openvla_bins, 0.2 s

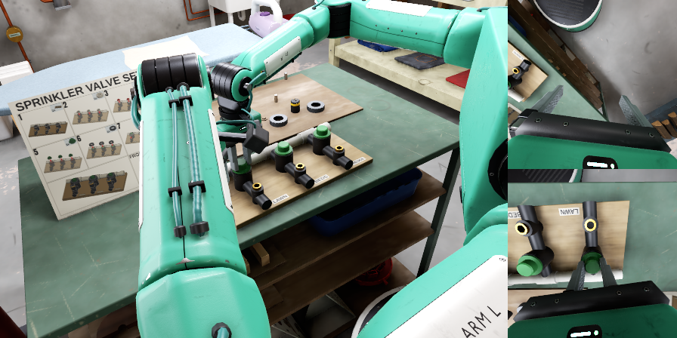R -31 -17 913, 7 79 61, -78 43 -46, 29. L -72 72 559, 9 79 61, -37 59 -72, 110. Base. Camera 629, -8 -79 -61

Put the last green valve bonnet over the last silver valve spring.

128 128 128 128 128 128 101 128 128 128 128 128 128 255 128 128 128
